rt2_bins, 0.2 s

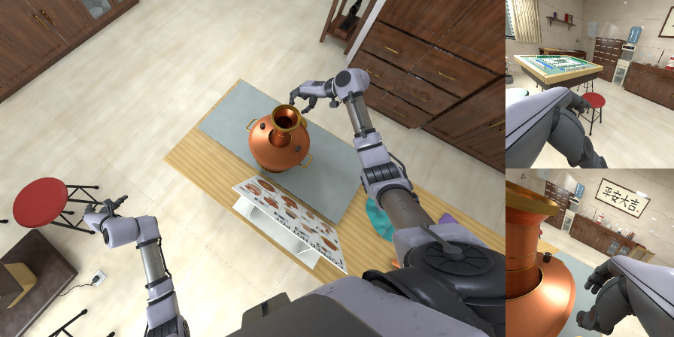R 575 -383 209, 1 27 -96, 84 52 15, 38, tips 15 20 124, 23 73 125, 5 74 125, -11 40 66, -27 37 60. L 507 427 169, 69 -2 -72, -6 -100 -3, 96, tips 15 12 123, 26 -105 124, 5 -106 125, -16 -106 122, -40 -102 103. Base. Camera 208 -21 869, 29 -12 -95, -40 -92 0

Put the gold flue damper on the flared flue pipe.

0 132 110 108 107 115 135 153 128 128 128 128 128 128 128 128 128 128 128 128 128 128 128 128 128 128 128 128 128 0 128 128 128 128 128 128 128 128 128 128 128 128 128 128 128 128 128 128
